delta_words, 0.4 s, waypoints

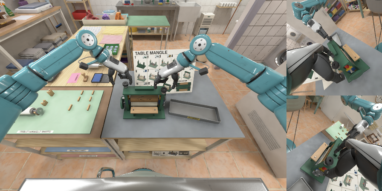R 105 372 367, 0 100 0, -100 0 -1, 47, tips 15 4 124, 15 89 124, 6 44 75. L -109 367 393, 0 100 0, -100 0 0, 48, tips 15 -4 124, 15 -91 124, 6 -44 74. Base. Head 0 50. Camera 596, 0 77 64, 100 0 0

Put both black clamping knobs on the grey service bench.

R down 1 close 1t500500500i500500500m500500500 L right 16 down 5 away 15 close 1t500500500i500501500m500501500 B500500500 E500500
